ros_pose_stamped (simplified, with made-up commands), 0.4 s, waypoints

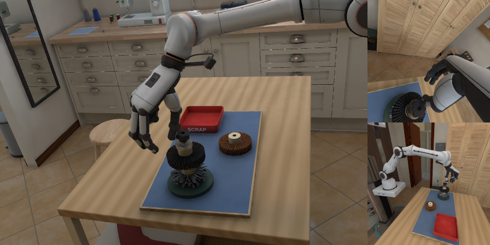R 808 1 1054, -1 -1 -100, 76 65 -1, 41, tips 16 38 175, 34 101 178, 9 102 178, -14 57 94, -30 56 84. Camera 558 783 1558, 20 -85 -49, -98 -15 -14
pose: {position: {x: 0.8077, y: 0.0012, z: 1.0543}, orientation: {x: 0.417, y: 0.909, z: -0.007, w: 0.000}}
gripper: {position: 0.0414}
thumb: {thumb_x: 0.0157, thumb_y: 0.0385, thumb_z: 0.1749}
index: {index_x: 0.0335, index_y: 0.1008, index_z: 0.1781}
middle: {middle_x: 0.0090, middle_y: 0.1016, middle_z: 0.1776}
ring: {ring_x: -0.0138, ring_y: 0.0569, ring_z: 0.0939}
little: {little_x: -0.0305, little_y: 0.0556, little_z: 0.0844}

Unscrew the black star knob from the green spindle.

pose: {position: {x: 0.7660, y: -0.0034, z: 1.0540}, orientation: {x: 0.420, y: 0.908, z: -0.006, w: 0.001}}
gripper: {position: 0.0487}
thumb: {thumb_x: 0.0240, thumb_y: 0.0304, thumb_z: 0.1769}
ring: {ring_x: -0.0139, ring_y: 0.0567, ring_z: 0.0940}
little: {little_x: -0.0302, little_y: 0.0551, little_z: 0.0842}
